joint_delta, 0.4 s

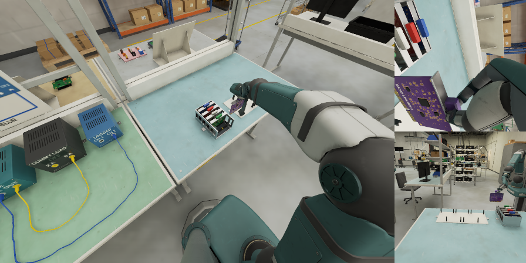R joints -51 22 99 10 -51, 472 491 237, 59 -1 -81, 1 100 -1, 0, tips 15 37 124, 16 57 125, 7 45 63. Torso joints 635. Base. Head 52 58. Camera -18 228 716, 33 42 -85, 79 -62 0

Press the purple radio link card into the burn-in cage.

R501502498501500500t503525489i505475488m500500500 B430500500 E499500
